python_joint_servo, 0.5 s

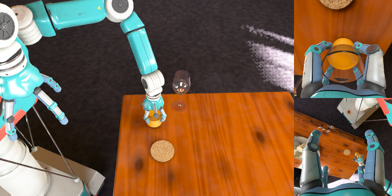R joints 125 31 -67 95 118 -97 5, 354 19 502, 0 0 -100, 0 100 0, 126, tips 0 -73 123, 72 0 123, 0 72 123, -72 0 123. L joints 84 67 -121 89 -84 36 -70, 460 423 56, 1 0 -100, -27 -96 -1, 70, tips 0 43 123, 40 0 123, 0 -41 123, -41 0 123. Torso joints 223. Camera 729 -190 908, -29 60 -74, 92 40 -4
right.servo_j([2.178, 0.549, -1.176, 1.665, 2.067, -1.692, 0.088])
right.gripper.move(0.126)
right.move_thumb(0.000, -0.073, 0.123)
right.move_index(0.072, 0.000, 0.123)
right.move_middle(0.000, 0.072, 0.123)
right.move_ring(-0.072, 0.000, 0.123)
left.servo_j([1.472, 1.162, -2.110, 1.545, -1.462, 0.635, -1.217])
left.gripper.move(0.070)
left.move_thumb(0.000, 0.043, 0.123)
left.move_index(0.040, 0.000, 0.123)
left.move_middle(0.000, -0.041, 0.123)
left.move_ring(-0.041, 0.000, 0.123)
torso.move(0.223)

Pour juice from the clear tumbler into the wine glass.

right.servo_j([2.178, 0.551, -1.175, 1.667, 2.067, -1.692, 0.089])
left.servo_j([1.526, 1.209, -2.103, 1.597, -1.459, 0.684, -1.216])
left.gripper.move(0.055)
left.move_thumb(0.000, 0.024, 0.119)
left.move_index(0.009, 0.000, 0.112)
left.move_middle(0.000, -0.009, 0.112)
left.move_ring(-0.009, 0.000, 0.112)
